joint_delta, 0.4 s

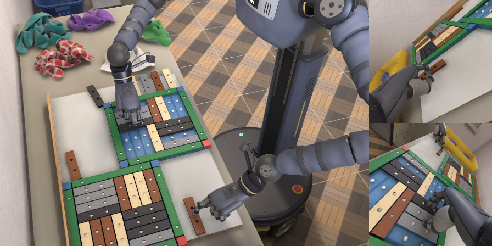R joints 38 36 -56 88 69 -62 -39, 502 -141 786, -4 -12 -99, 28 95 -12, 36, tips 15 21 124, 23 72 125, 6 72 126, -10 41 62, -22 40 56. L joints 34 65 -75 101 15 -25 60, 485 303 761, 11 -4 -99, -95 28 -11, 0, tips 33 -78 94, 29 -112 121, 5 -40 64, -10 -38 58, -22 -37 55. Torso joints 735. Base. Camera 909 759 1810, -38 -56 -74, -83 56 0

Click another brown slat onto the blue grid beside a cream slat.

R489484495457499524467501t500500500i500501500m500500500r500500503l500500502 L600488449512649432402500t500500500i499503501m500500500r500501500l500500500 B500500500
